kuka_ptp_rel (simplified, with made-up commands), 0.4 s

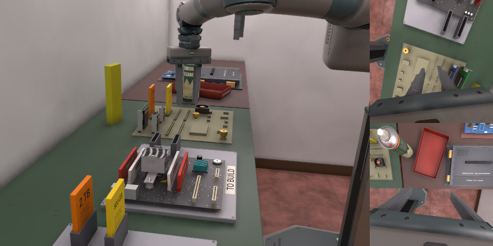R joints 102 59 -85 125 -76 99 -113, 475 -297 270, 0 0 -100, 0 -100 0, 128. L joints 98 54 -107 115 -91 78 4, 544 299 114, 0 1 -100, 83 56 1, 41. Torso joints 787. Base. Camera 265 1342 411, 25 -91 -33, -96 -27 3

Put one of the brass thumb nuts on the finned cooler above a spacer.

R: PTP_REL {A1 -0.17, A2 0.07, A3 -0.08, A4 0.16, A5 -0.20, A6 -0.16, A7 0.04}
L: PTP_REL {A1 -1.34, A2 -11.84, A3 1.12, A4 -1.29, A5 -0.09, A6 -0.81, A7 18.23}
SET_torso({t1 2.0})
